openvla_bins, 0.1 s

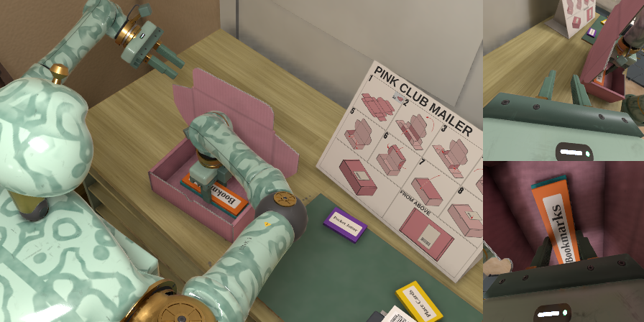R -63 69 1348, 0 63 78, 61 -62 50, 46. L -160 -224 1387, 80 57 19, -37 72 -59, 30. Base. Camera 1118, 0 -63 -78

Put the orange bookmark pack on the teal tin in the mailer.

128 128 128 128 128 128 190 128 128 128 128 128 128 71 128 128 128
